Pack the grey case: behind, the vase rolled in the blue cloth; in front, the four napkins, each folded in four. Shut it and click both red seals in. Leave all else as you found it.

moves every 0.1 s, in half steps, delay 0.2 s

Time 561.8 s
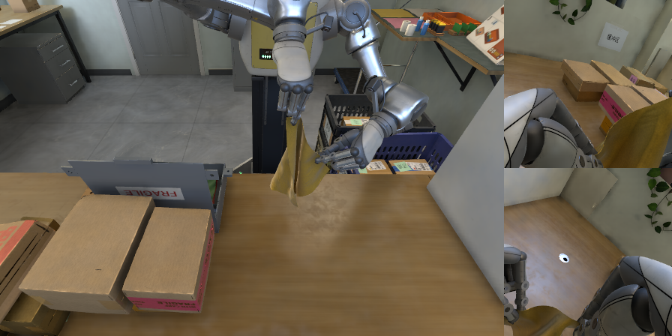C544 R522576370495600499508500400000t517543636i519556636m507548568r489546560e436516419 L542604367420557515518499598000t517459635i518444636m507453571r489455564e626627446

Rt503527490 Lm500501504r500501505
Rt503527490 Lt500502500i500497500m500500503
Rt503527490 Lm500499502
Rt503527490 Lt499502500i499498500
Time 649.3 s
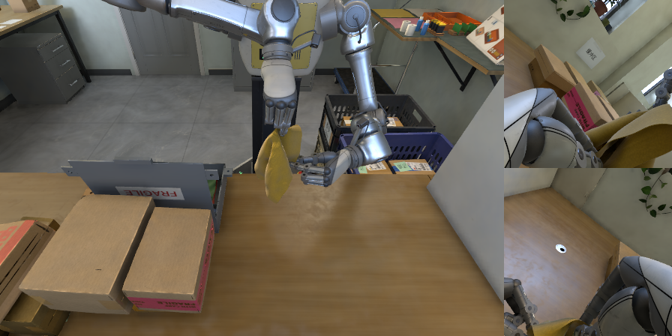C544 R517586373500600500500500400000t517543633i518558634m507549568r489547560e431521419 L528614374403509524524500597000t517456636i518443636m507453580r489456571e616642463

R498498502500500494500t501513495 L518490498496500486500t502482493m500500497r500500497
R496500504500500492500t501513495 L526488498496500482500t502482493m500500497r500500497
R496500504500500490500t501513495 L530484498496500480500t502482494m500500497r500500497
R498500502500500490500t501513495 L532482498494500476500t502481494m500500497r500499497
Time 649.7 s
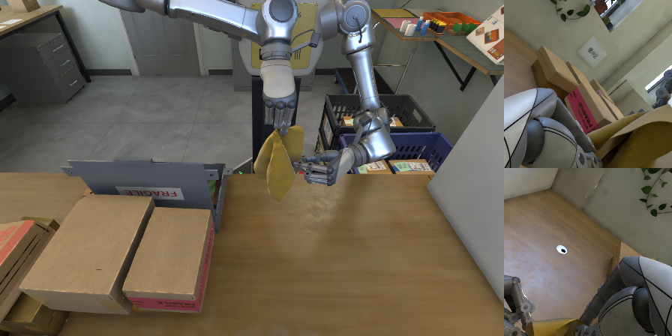C544 R517586373504600500500500400000t517543633i518558634m507549568r489547560e429522420 L532613373404518523524499597000t517456635i518445636m507453575r489456566e621639460

R498502502500500490500t501513495 L532480498494500474500t502481494m500500497r500499497
R498504502500500490500t501513495 L530478498494500474500t502481493m500500497r500499497
R496504502500502486500t501513495 L528476498494500474500t502481493m500500497
R496504502498502482500t501513495 L526474498492500474500t502481493i503517493m500499498r500499498
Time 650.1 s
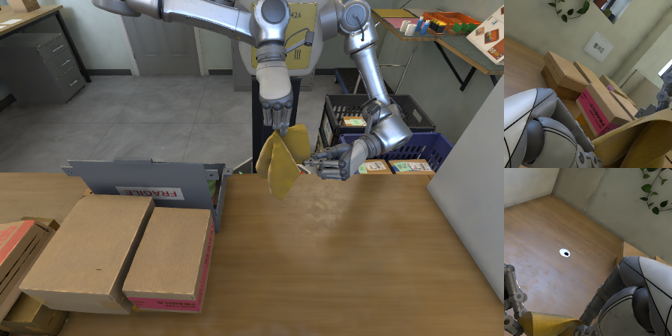C544 R518587373510599500500500400000t517543633i518558634m507549568r489547560e425525421 L538610372409534522523499597000t517456636i518444636m507453571r489455563e629632456

R498506502498500480500t501513495 L524470498492498472500t502481493m500499498
R500510502500500478500t501513495e468528508 L524468498492498472500t502482493m500499499r500499499
R502512502500502476500t501513495 L522466498490498472500t502482493
R504514502500502476500t501513495 L522464500490496472500t502483494
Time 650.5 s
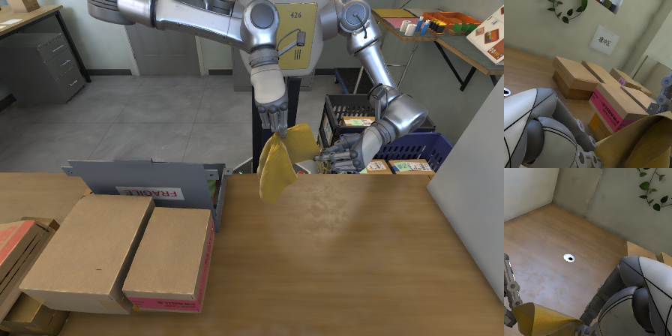C544 R518588373523597499499500400000t517543633i518558634m507549568r489547560e419530422 L544605371417553519522500598000t518454635i524445636m507452568r489454560e635624450

R506514502500500474500t501513495 L520462500490496470500t502483494i496515494
R508514502500500474500t501513495 L516460498490498470500t502483494
R508514500500502476500t501513495 L510460500492498472500t502482493i498516493
R508514500500502476500t501513495 L506462500492498472500t502481493
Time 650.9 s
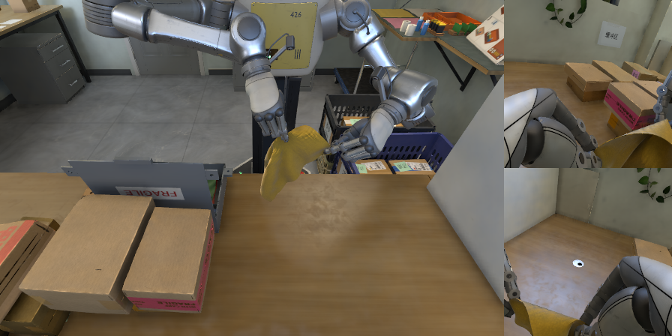C544 R520591373541591499498500400000t517543633i518558634m507549568r489547560e413539424 L550599370430571512520503598000t517455635i520445636m507452568r489454560e640613443

R510514502498502474500t501513495 L500462502490498472500t502481493
R510514502498502474500t501513495 L496460502490500472500t502481493
R512514502500500476500t501513495 L494462502490502472500t502481493
R514514500500500476500t501513495 L494460502490502474500t502481493
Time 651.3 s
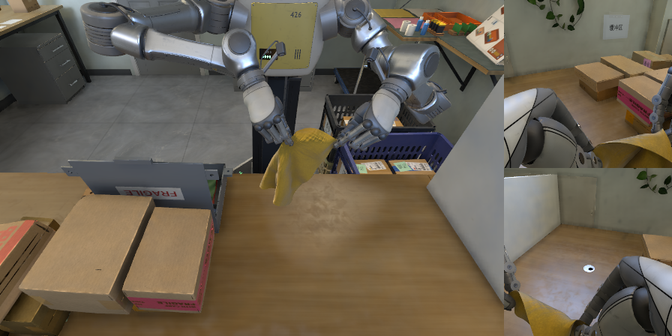C544 R523594372556583498497500400000t517543633i518558634m507549568r489547560e409551425 L551591369446584505519506598000t517455635i518444636m507452568r489454560e641602435

R516512500498502474500t501513495e494562506 L494460502490500474500t502481493
R516512500498502474500t501513495e498562506 L492460502490500474500t502481493
R518514500498502474500t501513495 L490458502490500474500t502481493
R520514498500502476500t501513495 L490458502490502474500t502481493
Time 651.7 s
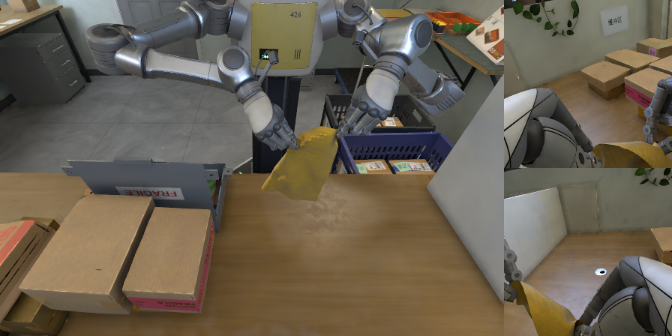C544 R527597372570571497496500400000t517543633i518558634m507549568r489547560e407563427 L551584369464593499521510597000t517455635i518444636m507452568r489454560e639590426

R518512498500502478500t501513495 L490462502492502476500t502481493
R518510500498502480500t501513495 L492468502492500480500t502481493
R514508500498502484500t501513495 L492474502494500486500t502481493
R510506502500502490500t501513495 L494480504496500490500t502481493
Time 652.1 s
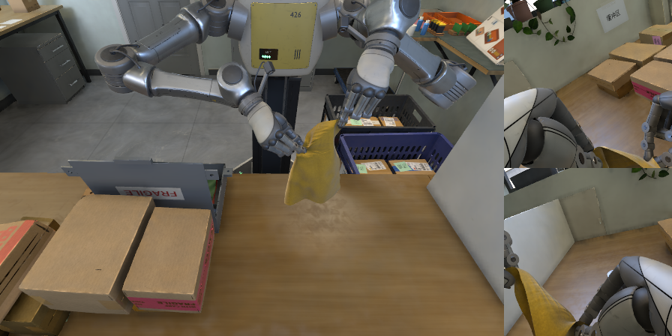C544 R531599371581558496495500400000t517543633i518558634m507549568r489547560e408577429 L550576368482598492524512596000t517456635i518444636m507452568r489454560e634579420

Rt501513495 L498490504498500494500t502481493
R502500502500500498500t501513495 Lt502481493
Rt501513495 Lt502481493
Rt501513495 Lt502481493
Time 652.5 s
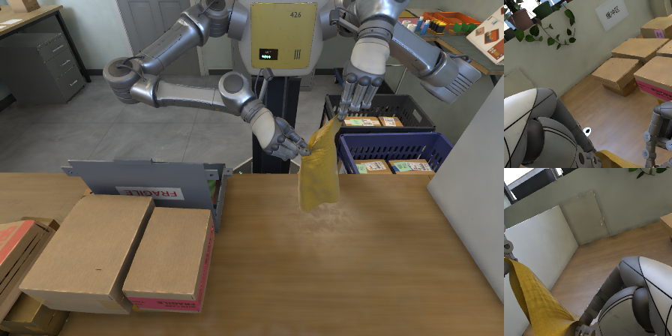C544 R533600371584553495494500400000t517543633i518558634m507549568r489547560e409582429 L549573368488599489525513596000t517456635i518444636m507452568r489454560e633576418

Rt501513495 Lt502481493
Rt501513495 Lt502481493
Rt501513495 Lt502481493
Rt501513495 Lt502481493
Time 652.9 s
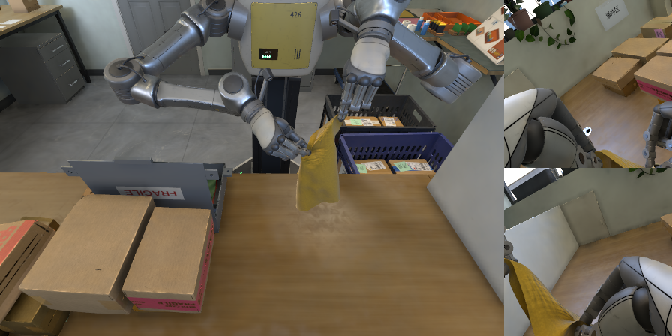C544 R533600370585553495494500400000t517543633i518558634m507549568r489547560e409582429 L549573368488599489525513596000t517456635i518444636m507452568r489454560e633576418

Rt501513495 Lt502481493
Rt501513495 Lt502481493
Rt501513495 Lt502481493
Rt501513495 Lt502481493
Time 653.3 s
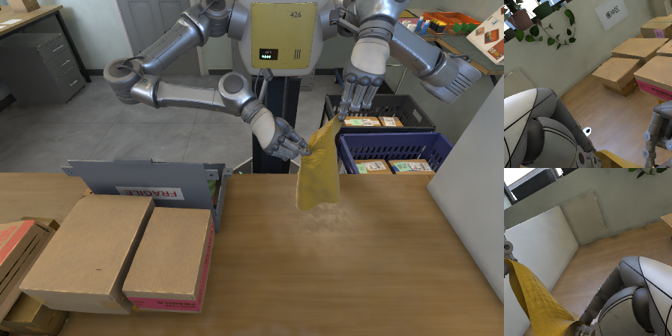C544 R533600371585553495494500400000t517543633i518558634m507549568r489547560e409582429 L549573368488599489525513596000t517456635i518444636m507452568r489454560e633576418

Rt501513495 Lt502481493
Rt501513495 Lt502481493
Rt501513495 Lt502481493
Rt501513495 Lt502481493
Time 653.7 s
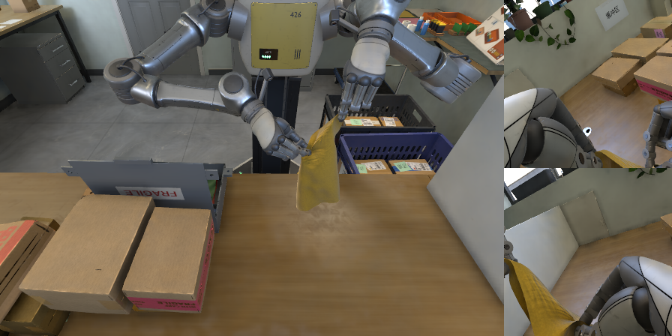C544 R533600371585553495494500400000t517543633i518558634m507549568r489547560e409582429 L549573368488599489525513596000t517456635i518444636m507452568r489454560e633576418

Rt500508497i501493497m500500502r500499502 Lt502481493
Rt499499500i500502500m500499504r500499506 Lt502481493
Rt499492501i499508501m499498510r500496508 Lt502481493
Rt499491502i499509502m499499506r500497508 Lt502481493
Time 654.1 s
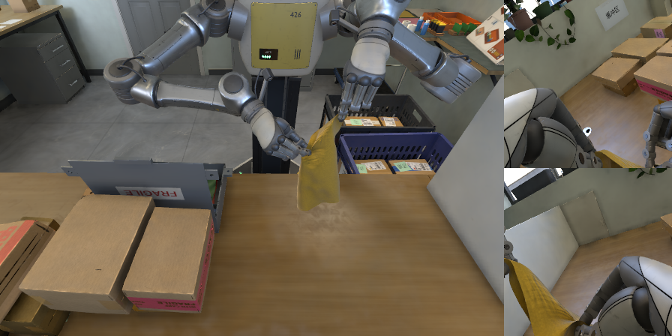C544 R533600371585553495494500400000t517543633i518558634m507549569r489546562e409582429 L549573368488599489525513596000t517456635i518444636m507452568r489454560e633576418

Rt499493501r500499505 Lt502481493
Rm500500502 Lt502481493
Rt499496500i499504500m500499504 L500498502t502481493
Lt502481493
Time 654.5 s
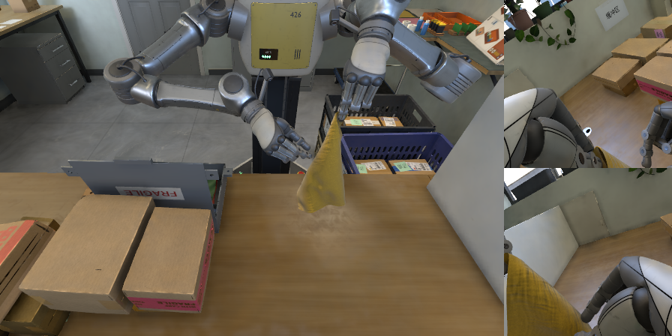C544 R533600371585553495494500400007t516534634i517567636m506547576r489543571e409582429 L549573368488599489525513596000t517456635i518444636m507452568r489454560e633576418

Rm500500502 Lt502481493
Lt502481493
Lt502481493
Lt502481493
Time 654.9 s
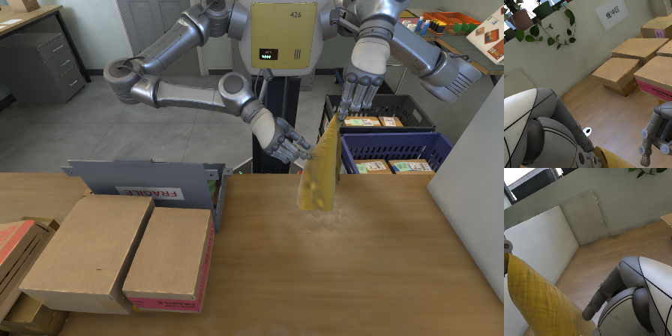C544 R533600371585553495494500400011t515531634i516570636m507547580r489543571e409582429 L549573368488599489525513596000t517456635i518444636m507452568r489454560e633576418

Lt502481493
Lt502481493
Lt502481493
Lt502481493
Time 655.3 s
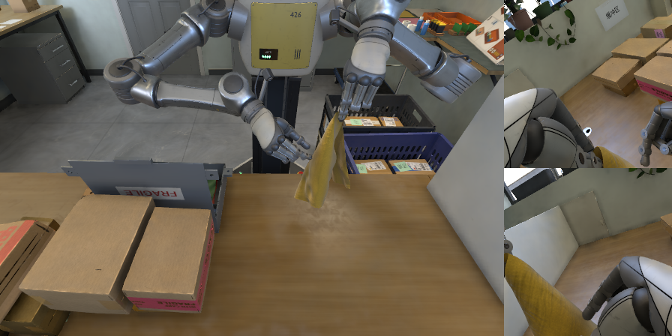C544 R533600371585553495494500400012t515531634i516570636m507547580r489543571e409582429 L549573368488599489525513596000t517456635i518444636m507452568r489454560e633576418

Lt502481493
Lt502481493
Lt502481493
R502498502 Lt502481493
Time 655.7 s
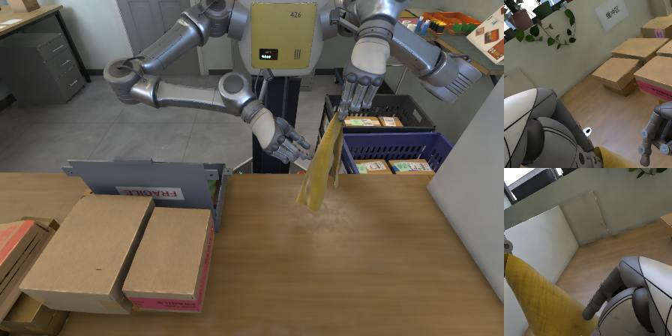C544 R533600371585553495494500400012t515531634i516570636m507547580r489543571e409582429 L549573368488599489525513596000t517456635i518444636m507452568r489454560e633576418

Lt502481493
Lt502481493
Lt502481493
Lt502481493
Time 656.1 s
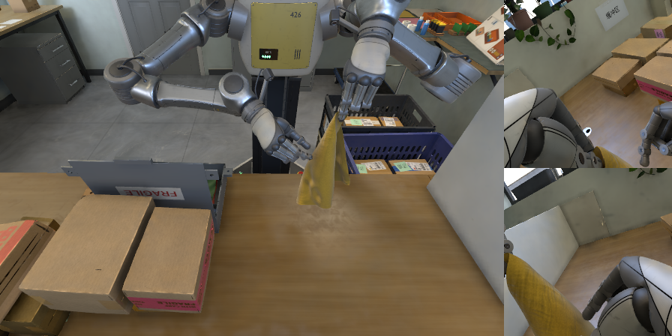C544 R533600370585553495494500400012t515531634i516570636m507547580r489543571e410582429 L549573368488599489525513596000t517456635i518444636m507452568r489454560e633576418

Lt502481493
R498496504t500499500 Lt502481493
R492496504 Lt502481493
R484494504t500499500i500501500 Lt502481493
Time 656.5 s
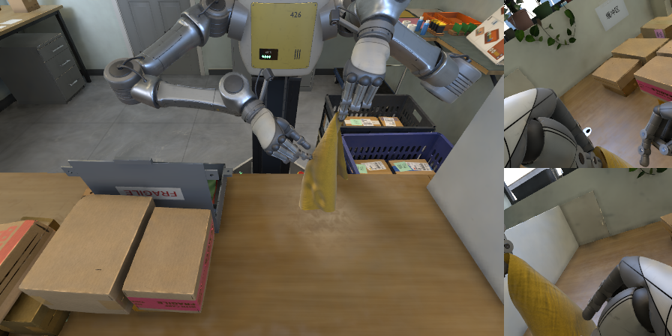C544 R533600371585553495494500400012t515531634i516570636m507547580r489543571e409582429 L549573368488599489525513596000t517456635i518444636m507452568r489454560e633576418

R476494504 Lt502481493
R470494506t500498500i500502500 Lt502481493
R466494510e474484518 Lt502481493
R466496510t500499500i500501500e472486520 Lt502481493
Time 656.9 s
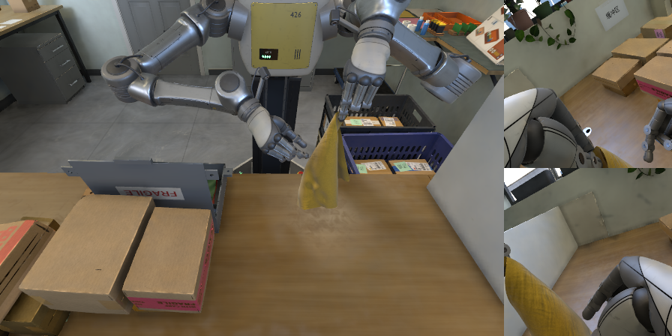C544 R529599371585553495494500400013t515530634i517571636m507547580r489543571e405580432 L549573368488599489525513596000t517456635i518444636m507452568r489454560e633576418

R468502512500504498500t500501500e476500522 Lt502481493
R470506514500506496500i499499500 Lt502481493
R472512516498506496500 Lt502481493
R474516516498506496500t500502500i500498500 Lt502481493
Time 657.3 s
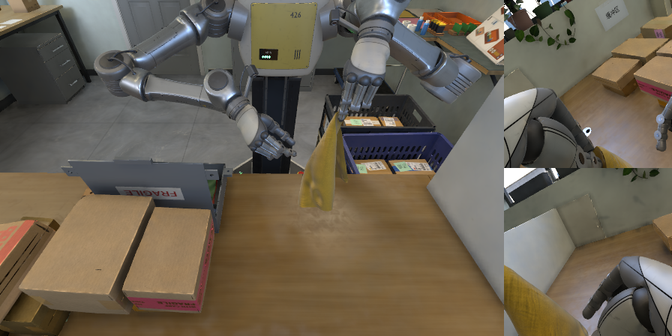C544 R522599373585552493492500400014t515529634i517572636m507547580r489543571e399580438 L549573368488599489525513596000t517456635i518444636m507452568r489454560e633576418

R474522518500506496500i500499500 Lt502481493
R476528522500506496500i500499500 Lt502481493
R478532524500506496500t500501500 Lt502481493
R482534522500506496500t500501500i500499500 Lt502481493
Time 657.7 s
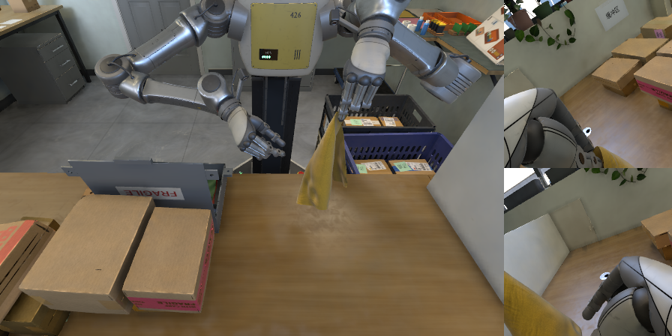C544 R516603376586550489487500401012t515531634i516570636m507547580r489543571e396587445 L549573368488599489525513596000t517456635i518444636m507452568r489454560e633576418

R486534522500506498500 Lt502481493
R490530520498504498500t500501500i500498500 Lt502481493
R494524516498502498500i500499500e498522520 Lt502481493
R496516510500502498500 Lt502481493
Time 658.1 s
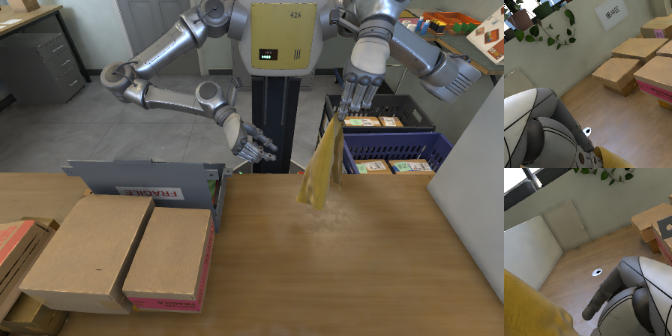C544 R512611381587548485483500401010t515532634i516570636m507547580r489543571e394596452 L549573368488599489525513596000t517456635i518444636m507452568r489454560e633576418

R500506506 Lt502481493
Lt502481493
Lt502481493
R500498502 Lt502481493
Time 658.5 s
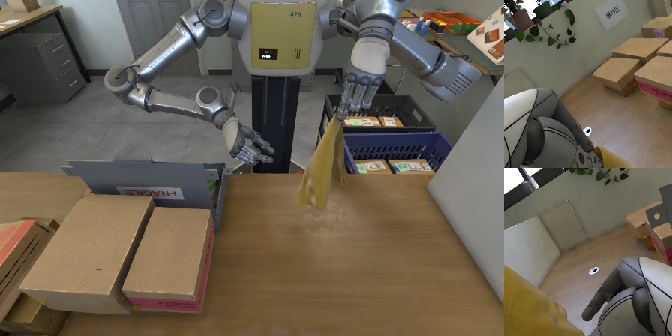C544 R512614382587547484482500402009t516532634i517569636m507547580r489543571e394597454 L549573368488599489525513596000t517456635i518444636m507452568r489454560e633576418

Lt502481493
Lt502481493
Lt502481493
Lt502481493
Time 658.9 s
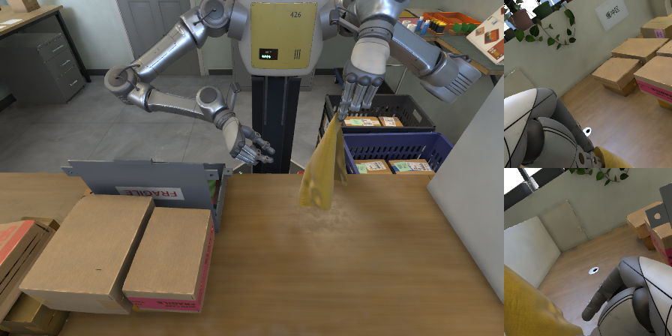C544 R511614382587547484482500402009t516532634i517569636m507547580r489543571e394597454 L549573368488599489525513596000t517456635i518444636m507452568r489454560e633576418

Lt502481493
Lt502481493
Lt502481493
Lt502481493
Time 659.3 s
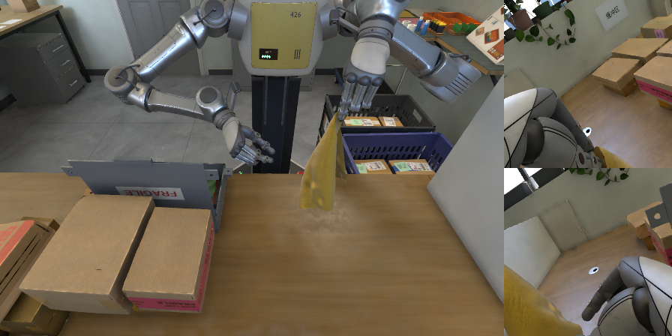C544 R511614382587547484482500402009t516532634i517569636m507547580r489543571e394597454 L549573368488599489525513596000t517456635i518444636m507452568r489454560e633576418

Lt502481493
Lt502481493
Lt502481493
Lt502481493
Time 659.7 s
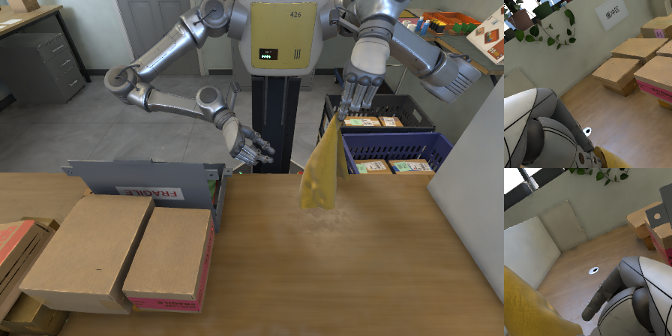C544 R511614382587547484482500402009t516532634i517569636m507547580r489543571e394597454 L549573368488599489525513596000t517456635i518444636m507452568r489454560e633576418

Lt502481493
Lt502481493
Lt502481493
Lt502481493
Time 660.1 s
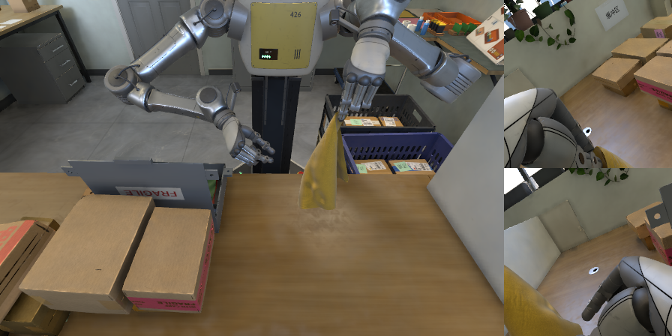C544 R511614382587547484482500402009t516532634i517569636m507547580r489543571e394597454 L549573368488599489525513596000t517456635i518444636m507452568r489454560e633576418

Lt502481493
Lt502481493
Lt502481493
Lt502481493
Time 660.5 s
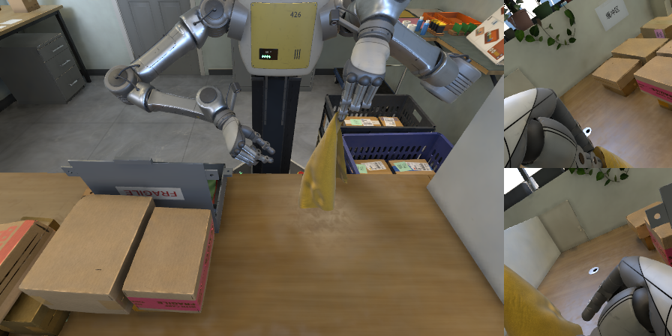C544 R511614382587547484482500402009t516532634i517569636m507547580r489543571e394597454 L549573368488599489525513596000t517456635i518444636m507452568r489454560e633576418

Lt502481493
Lt502481493
Lt502481493
Lt502481493
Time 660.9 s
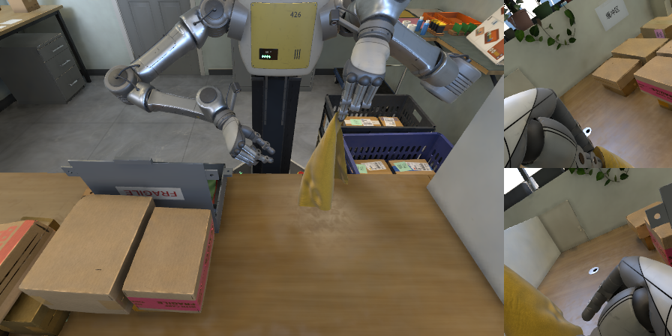C544 R511614382587547484482500402009t516532634i517569636m507547580r489543571e394597454 L549573368488599489525513596000t517456635i518444636m507452568r489454560e633576418

Lt502481493
Lt502481493
Lt502481493
Lt502481493
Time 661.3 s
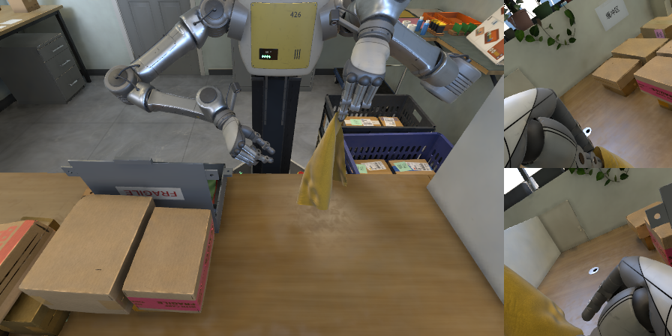C544 R511614382587547484482500402009t516532634i517569636m507547580r489543571e394597454 L549573368488599489525513596000t517456635i518444636m507452568r489454560e633576418

Lt502481493
Lt502481493
Lt502481493
Lt502481493
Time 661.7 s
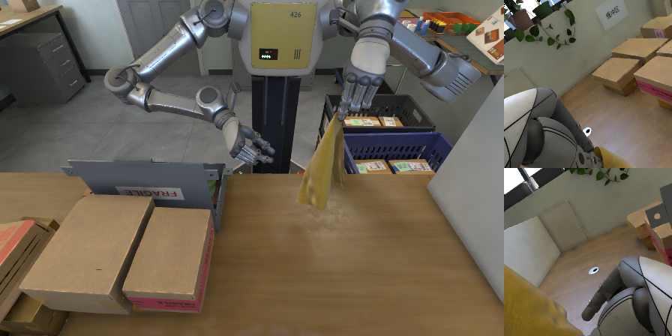C544 R511614382587547484482500402009t516532634i517569636m507547580r489543571e394597454 L549573368488599489525513596000t517456635i518444636m507452568r489454560e633576418

Lt502481493
Lt502481493
Lt502481493
Lt502481493
Lt502481493
Lt502481493
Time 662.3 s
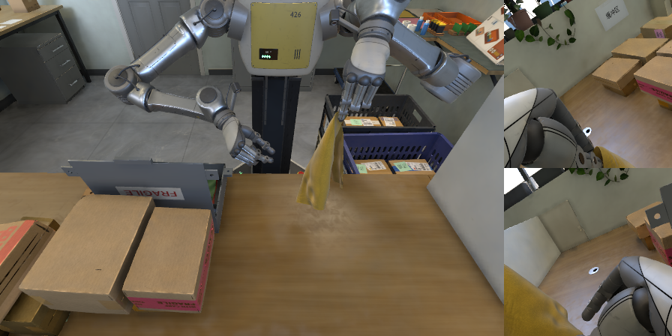C544 R511614382587547484482500402009t516532634i517569636m507547580r489543571e394597454 L549573368488599489525513596000t517456635i518444636m507452568r489454560e633576418

Lt502481493
Lt502481493
Lt502481493
Lt502481493
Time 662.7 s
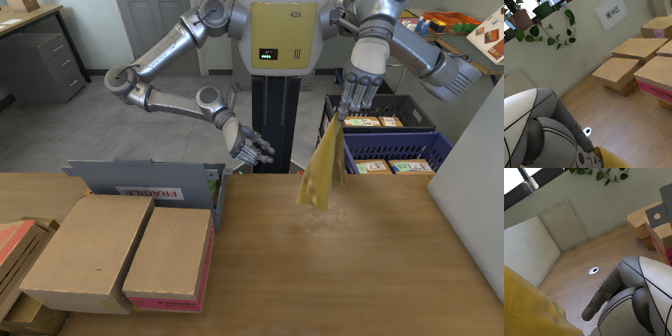C544 R511614382587547484482500402009t516532634i517569636m507547580r489543571e394597454 L549573368488599489525513596000t517456635i518444636m507452568r489454560e633576418

Lt502481493
Lt502481493
Lt502481493
Lt502481493
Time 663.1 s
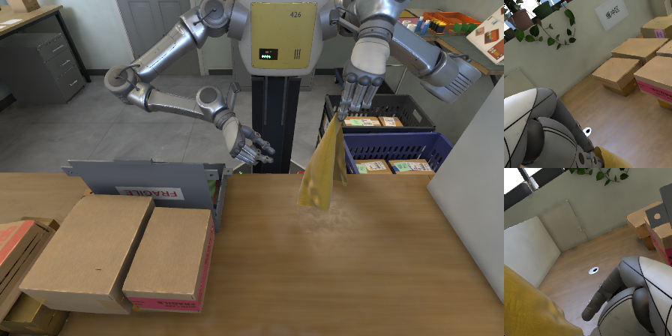C544 R511614382587547484482500402009t516532634i517569636m507547580r489543571e394597454 L549573368488599489525513596000t517456635i518444636m507452568r489454560e633576418

Lt502481493
Lt502481493
Lt502481493
Lt502481493
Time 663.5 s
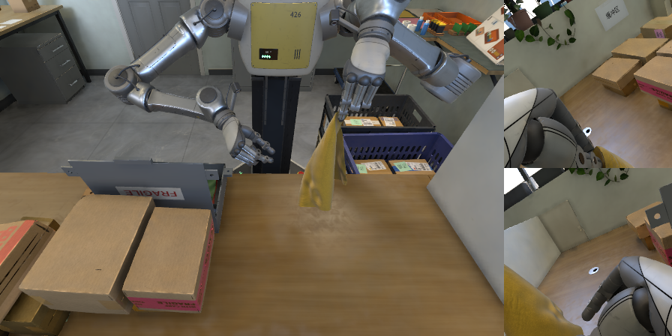C544 R511614382587547484482500402009t516532634i517569636m507547580r489543571e394597454 L549573368488599489525513596000t517456635i518444636m507452568r489454560e633576418

Lt502481493
Lt502481493
Lt502481493
Lt502481493
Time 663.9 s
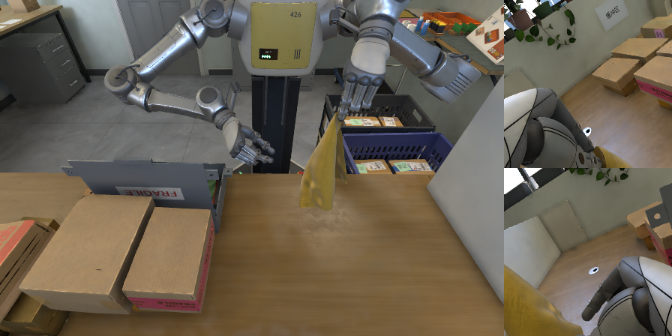C544 R511614382587547484482500402009t516532634i517569636m507547580r489543571e394597454 L549573368488599489525513596000t517456635i518444636m507452568r489454560e633576418

Lt502481493
L500498502500502500500t502481493
L500498502500504500500t502481493
L498498502500506500500t502481493
L498498502500510500500t502481493
L496498502500514498500t502481493
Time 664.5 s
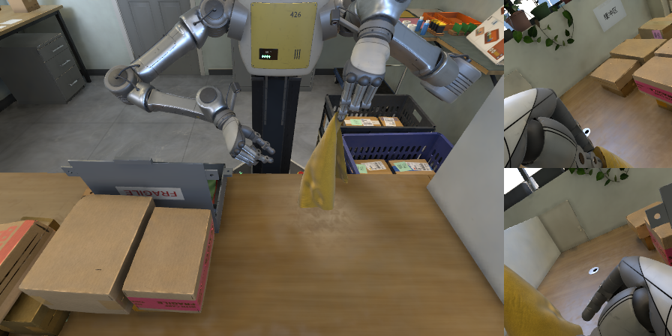C544 R511614382587547484482500402009t516532634i517569636m507547580r489543571e394597454 L548573368488599490527513595000t517456635i518444636m507452568r489454560e633576418

L496498504500516498500t502481493
L496498504500518500500t502481493
L496498502500518500500t502481493
L496498502500518498500t502481493
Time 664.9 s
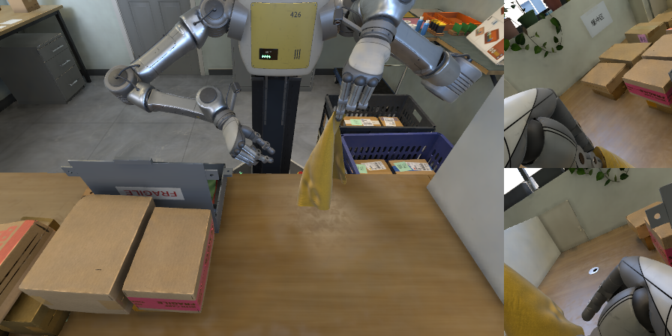C544 R511614382587547484482500402009t516532634i517569636m507547580r489543571e394597454 L547573369488599492538513592000t517456635i518444636m507452568r489454560e634576419

L496498502500518498500t502481493
L496496502500518500500t502481493
L496498502502518500500t502481493
L496498502502518500500t502481493
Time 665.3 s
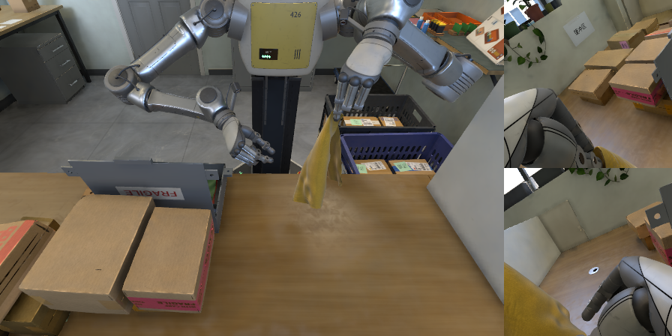C544 R511614382587547484482500402009t516532634i517569636m507547580r489543571e394597454 L546573368488599493550512586000t517456635i518444636m507452568r489454560e635576419

L496498502500518498500t502481493
L496498502500518498500t502481493
L496498504500518500500t502481493
L496498504500518500500t502481493
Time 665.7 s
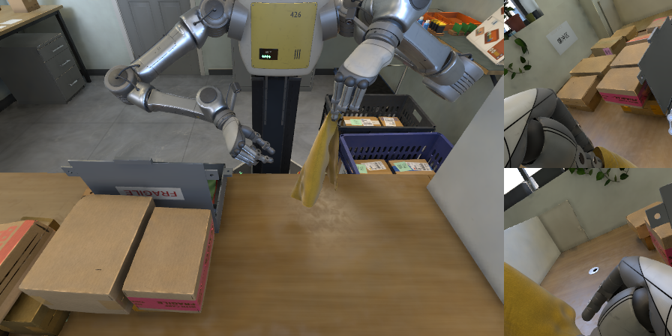C544 R511614382587547484482500402009t516532634i517569636m507547580r489543571e394597454 L545573368488599496562510578000t517456635i518444636m507452568r489454560e635576419

L498498502500518498500t502481493
L498498502500518498500t502481493
L496498502502518500500t502481493
L498498502502518500500t502481493
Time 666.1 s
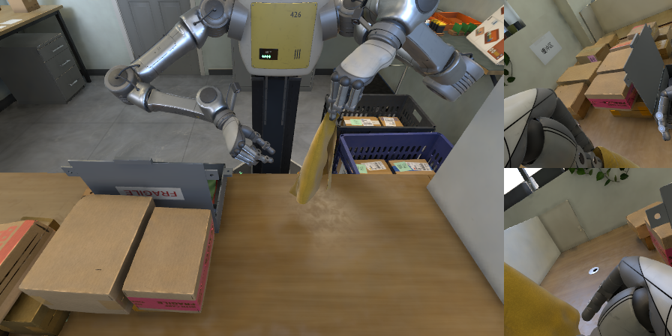C544 R511614382587547484482500402009t516532634i517569636m507547580r489543571e394597454 L545573369489599497572510569000t517456635i518444636m507452568r489454560e634575419

L498498502500518498500t502481493
L498498502500518498500t502481493
L498498502500516498500t502481493
L500498502500516500500t502481493
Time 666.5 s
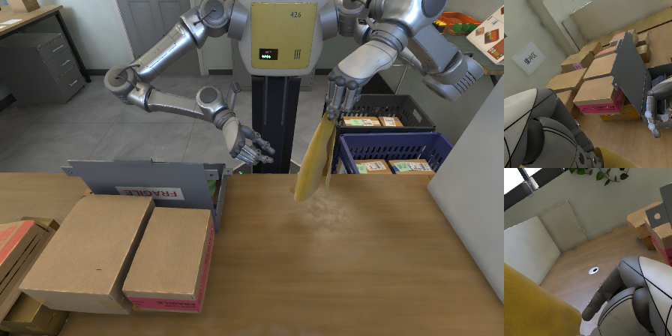C544 R511614382587547484482500402009t516532634i517569636m507547580r489543571e394597454 L544573369490599500581508558000t517456635i518444636m507452568r489454560e634574418

L500498502500518500500t502481493
L500498502500518498500t502481493
L500498502500518498500t502481493
L500498502502518498500t502481493
